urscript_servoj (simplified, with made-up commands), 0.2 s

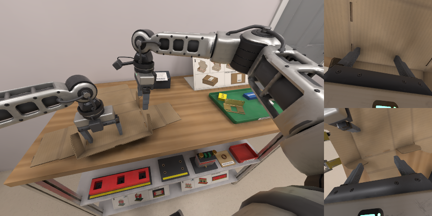R joints 102 29 -96 83 -75 84 -35, 502 -105 957, 0 14 -99, 100 -5 0, 88. L joints 88 24 -94 93 -92 85 67, 454 64 865, 2 0 -100, -4 -100 0, 98. Torso joints 350. Base. Head -22 40. Camera 117 -32 1233, 71 -29 -64, -38 -93 0
right: servoj([1.7728, 0.5139, -1.6822, 1.4461, -1.3125, 1.4689, -0.6046])
right: rq_move(51)
left: servoj([1.5411, 0.4195, -1.6339, 1.6185, -1.6139, 1.4913, 1.1647])
left: rq_move(28)
set_torso([0.350])
set_base([0.000, 0.000, 0.0000])
set_head([-0.3888, 0.6990])

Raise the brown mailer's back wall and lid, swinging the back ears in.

right: servoj([1.7416, 0.4006, -1.6741, 1.1679, -1.3151, 1.4984, -0.7656])
left: servoj([1.5203, 0.4182, -1.6487, 1.6159, -1.6248, 1.4737, 1.1532])
left: rq_move(27)
set_base([0.000, 0.000, -0.0005])
set_head([-0.3877, 0.6991])
